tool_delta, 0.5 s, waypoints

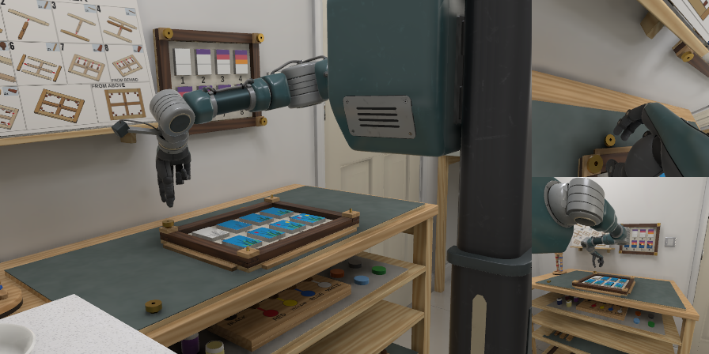R -227 249 1072, 1 100 0, -26 0 97, 35, tips 14 22 124, 24 72 125, 6 72 125, -10 40 66, -21 39 59. Base. Camera 357, -1 19 98, 100 4 0

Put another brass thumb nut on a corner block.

R493522501500500410499t499500500i500500500m500500500r500500499l501500500 B500500500
